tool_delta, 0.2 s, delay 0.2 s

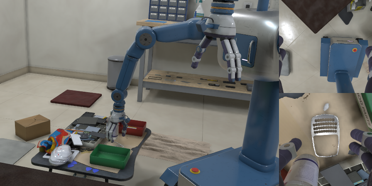R -71 706 1459, 0 100 0, -66 0 -75, 78, tips 0 -48 146, 12 47 147, -12 47 147. L 215 171 808, 0 100 0, -54 0 84, 126, tips 0 75 145, 12 -74 147, -12 -74 147. Camera 1025, 2 30 95, 100 -7 0

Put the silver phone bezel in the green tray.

R501500542500500500499t500499500i500500500m500500500 L500500500500500500500
